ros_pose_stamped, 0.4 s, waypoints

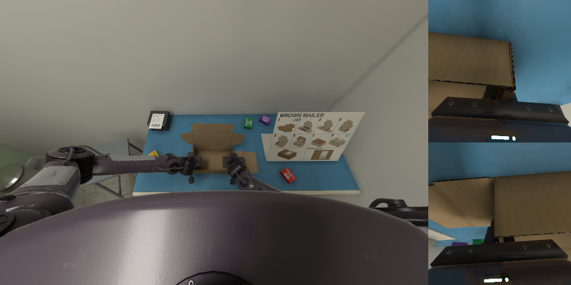R 438 -109 26, 61 -2 -79, 3 100 0, 12. L 437 110 24, 52 -1 -85, 2 100 0, 16. Base. Camera 119 -1 798, 48 -1 -88, -2 -100 0
right_pose: {position: {x: 0.4376, y: -0.1085, z: 0.0261}, orientation: {x: 0.012, y: 0.946, z: -0.006, w: 0.323}}
right_gripper: {position: 0.0122}
left_pose: {position: {x: 0.4372, y: 0.1095, z: 0.0238}, orientation: {x: 0.010, y: 0.963, z: -0.003, w: 0.271}}
left_gripper: {position: 0.0163}
base: {forward: 0.0000, left: 0.0000, turn_left: 0.000}

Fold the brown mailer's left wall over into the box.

right_pose: {position: {x: 0.4356, y: -0.1090, z: 0.0246}, orientation: {x: 0.010, y: 0.946, z: -0.002, w: 0.323}}
right_gripper: {position: 0.0254}
left_pose: {position: {x: 0.4375, y: 0.1096, z: 0.0218}, orientation: {x: 0.011, y: 0.963, z: -0.006, w: 0.270}}
left_gripper: {position: 0.0001}
base: {forward: -0.0001, left: 0.0004, turn_left: 0.001}
